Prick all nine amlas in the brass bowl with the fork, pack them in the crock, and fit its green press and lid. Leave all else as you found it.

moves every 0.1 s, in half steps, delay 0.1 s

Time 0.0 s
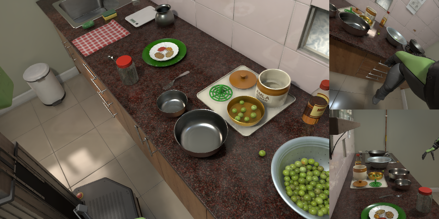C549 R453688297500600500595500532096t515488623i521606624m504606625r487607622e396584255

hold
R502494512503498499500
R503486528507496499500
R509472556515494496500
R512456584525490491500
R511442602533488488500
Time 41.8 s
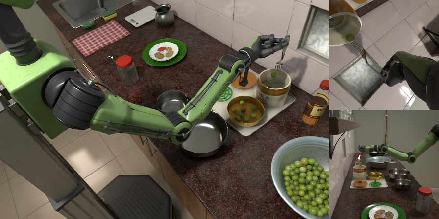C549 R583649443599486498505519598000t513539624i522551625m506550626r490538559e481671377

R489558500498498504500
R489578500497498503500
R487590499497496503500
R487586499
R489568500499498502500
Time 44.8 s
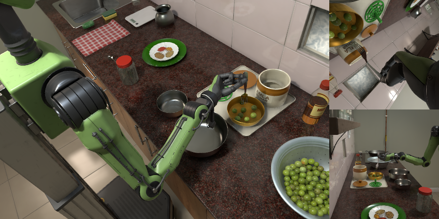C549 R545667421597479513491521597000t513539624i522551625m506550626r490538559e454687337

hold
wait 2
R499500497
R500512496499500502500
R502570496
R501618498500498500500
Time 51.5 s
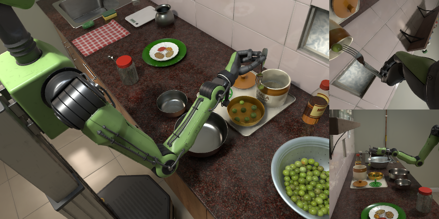C549 R564651432598482505494494600000t511541623i524549624m508552627r490538559e468684354

R587516561497508501500
R557550540494504499500
R528578516492502499500
R505600498489500500500
R495600487489500500500
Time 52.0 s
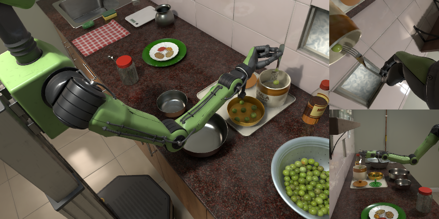C549 R581662443598482501499498600000t511541623i524549624m508552627r490538559e477676373

R492580488491500501500
R496552489
R499526482497500501500
R502512470
R503502462
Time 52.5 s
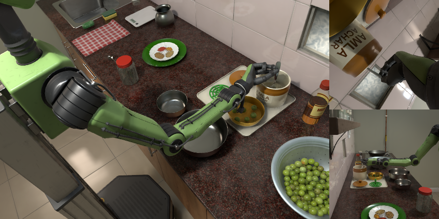C549 R580678439598482501499504600000t511541623i524549624m508552627r490538559e474678371

R503496462500500500500
R501484477
R501468494
R501458503506500501500
R506454502511498500500
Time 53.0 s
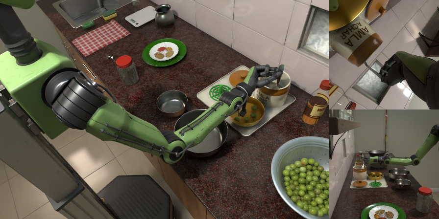C549 R580674433598482501500503600000t511541623i524550624m508552627r490538559e474679364

R508454497513498501500
R510458487511500500500
R506472455
R503490427502498501500
R499498441
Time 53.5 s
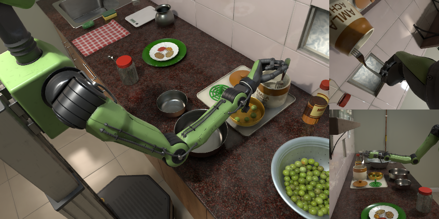C549 R582664427598483500499495600000t511541623i525550624m508552627r490538559e477678360

R501498478498500499500
R501496518492504499500
R500488541486506498500
R499474569477508499500
R494458585471508501500
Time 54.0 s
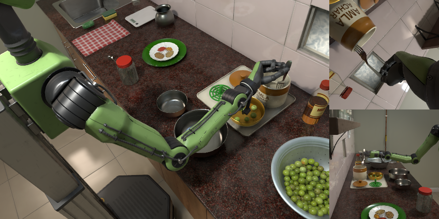C549 R582663427598482499501501600000t512541623i525551625m508551627r490538559e477678357

R475446574478504501500
R453446545487498501500
R422464499494496499500
R400486464498494499500
R396518449501492503500
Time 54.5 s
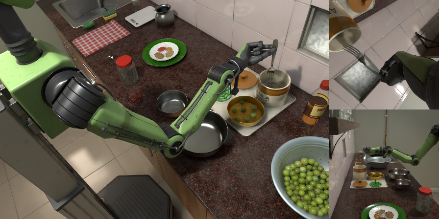C549 R570651437598482501502516599000t511541623i524550624m508552627r490538559e474679369

R406542449503492508500
R429562459502494510500
R452566471501494509500
R474554485
R490532493501498503500
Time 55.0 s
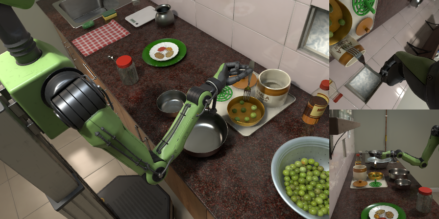C549 R550664427599489507495515599000t511541623i524550624m508552627r490538559e459687351

R498518499
R500508500
hold
hold
hold
R508498501503502508500
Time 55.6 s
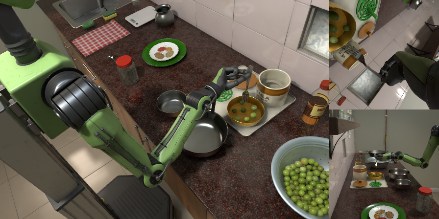C549 R550667427599490507494515599000t511541623i524550624m508552627r490538559e456688349

R521494502507506520500
R538488503511514535500
R549486502514520548500
R552488500518526554500
R547492496519530556500
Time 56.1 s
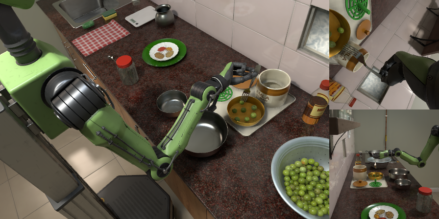C549 R557667427599513498501506600000t511541623i524550624m508552627r490538559e464685355

R543496492519534556500
R539498491518536555500
R533500488517538553500
R528502486517542553500
R522502483515544552500
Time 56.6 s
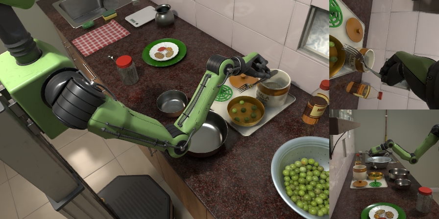C549 R567668424576560476532497595000t511541623i524550624m508552627r490538559e480674368

R519502482514546549500
R515502480513546547500
R511502479511548546500
R508500477509550545500
R504500476507552544500
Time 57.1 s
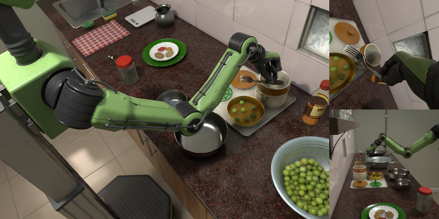C549 R570670418528589463567509574000t511541623i524550624m508552627r490538559e493659378

R498500473505552544500
R495502472502552542500
R491500470501554539500
R487500468499554539500
R484498467497556538500
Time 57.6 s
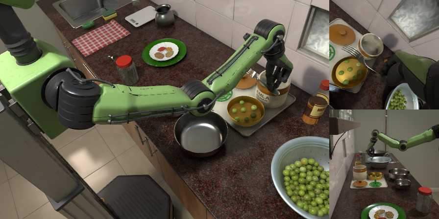C549 R567670411473590467585538536000t511541623i524550624m508552627r490538559e502642383

R480498465495556537500
R476496466491554535500
R474496469491548531500
R480496476492536523500
R487498486496522514500
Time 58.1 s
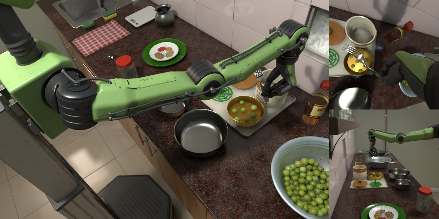C549 R561669403433573486575566492000t511541623i524550624m508552627r490538559e508624383

R492500492497512507500
R495500496
hold
R500500500500500500500
hold
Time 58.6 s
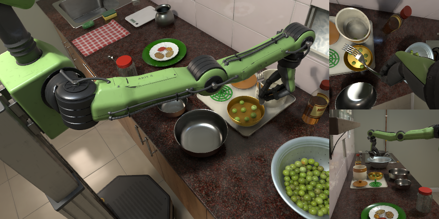C549 R558668401427568492568571482000t511541623i524550624m508552627r490538559e509621382

hold
B500500501
B500500507
B500500520
R498498504 B500500535
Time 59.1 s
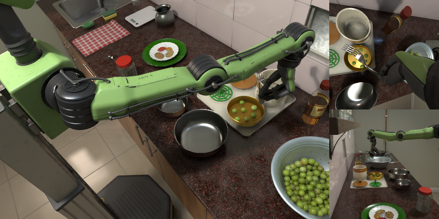C549 R558668402427568492568571483000t511541623i524550624m508552627r490538559e509620383

B500500548
R498500506 B500500558
R498500504 B500500567
B500500573
R497500501 B500500576
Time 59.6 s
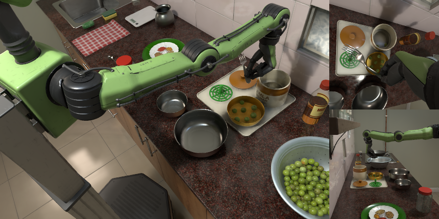C549 R550668433430568479570571495000t511541623i524550624m508552627r490538559e505620405

R497500501 B500500576
B500500573
B500500567
B500500559
B500500549
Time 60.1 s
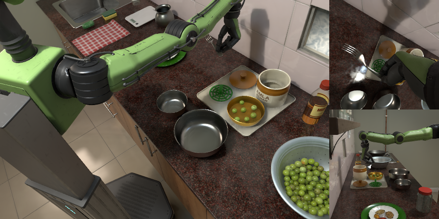C549 R528668475438568461569571514000t511541623i524550624m508552627r490538559e492621436

B500500537
R503498499 B499500522
R503498497 B499500508
R504498495
hold
